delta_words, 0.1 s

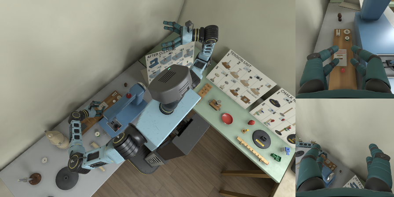R 166 675 628, -95 28 12, 10 -10 99, 112, tips 19 -66 131, 19 66 131, -19 66 131, -19 -66 131. L -200 1203 422, 56 60 58, 72 -1 -69, 29, tips 19 22 131, 19 -22 131, -19 -22 131, -19 23 131. Base. Camera 1290, 11 92 38, 99 -12 0

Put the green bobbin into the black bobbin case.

R right 0 tipaway 0 L right 48 down 13 away 49 tipaway 1 cw 11 close 1i500500500m500500500r500500500 B500500500
